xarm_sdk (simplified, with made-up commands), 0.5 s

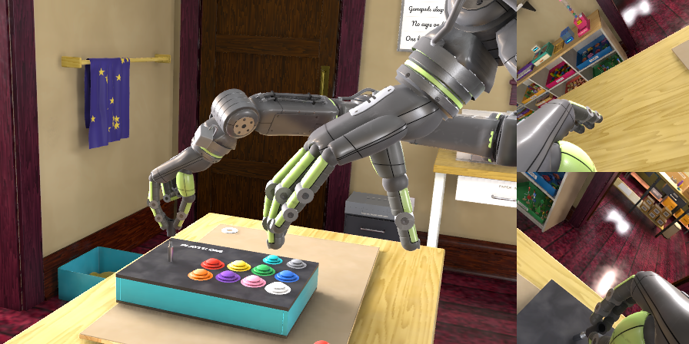R 681 -196 138, 0 1 -100, 98 -17 0, 6, tips 15 35 124, 23 56 125, 6 57 125, -10 42 56, -22 42 51. L 423 267 293, 0 0 -100, -100 0 0, 96, tips 15 12 123, 21 -106 124, 4 -106 125, -13 -107 122, -28 -104 102. Base. Camera 469 773 461, 6 -97 -23, -100 -8 5
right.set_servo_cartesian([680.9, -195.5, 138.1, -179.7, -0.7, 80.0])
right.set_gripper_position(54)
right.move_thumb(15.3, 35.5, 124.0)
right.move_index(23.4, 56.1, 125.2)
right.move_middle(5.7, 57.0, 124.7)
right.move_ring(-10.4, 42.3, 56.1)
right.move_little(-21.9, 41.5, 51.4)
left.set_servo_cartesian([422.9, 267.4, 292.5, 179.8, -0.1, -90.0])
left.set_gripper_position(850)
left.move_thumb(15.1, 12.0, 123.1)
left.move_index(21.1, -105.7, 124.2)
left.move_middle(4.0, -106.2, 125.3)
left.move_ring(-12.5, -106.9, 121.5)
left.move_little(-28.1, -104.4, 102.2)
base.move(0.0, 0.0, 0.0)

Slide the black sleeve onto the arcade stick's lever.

right.set_servo_cartesian([682.5, -195.1, 126.0, -179.7, -0.7, 80.0])
right.set_gripper_position(0)
right.move_thumb(14.3, 48.5, 120.0)
right.move_index(21.9, 49.2, 122.6)
right.move_middle(5.5, 50.5, 121.9)
right.move_ring(-10.6, 42.5, 55.7)
right.move_little(-21.9, 41.5, 50.4)
left.set_servo_cartesian([422.7, 267.2, 292.6, 179.8, -0.1, -90.0])
